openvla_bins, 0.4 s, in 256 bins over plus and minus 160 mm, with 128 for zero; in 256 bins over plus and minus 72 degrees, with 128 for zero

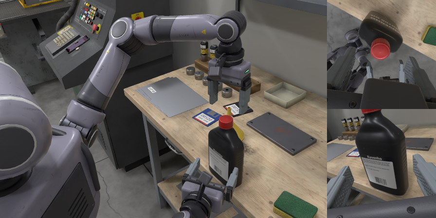R 139 160 780, 44 -46 77, 90 17 -41, 94. L 173 -15 784, 10 83 55, 74 30 -59, 80. Camera 712, -10 -83 -55

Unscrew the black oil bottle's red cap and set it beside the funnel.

128 128 128 128 128 128 255 127 148 137 129 135 132 146
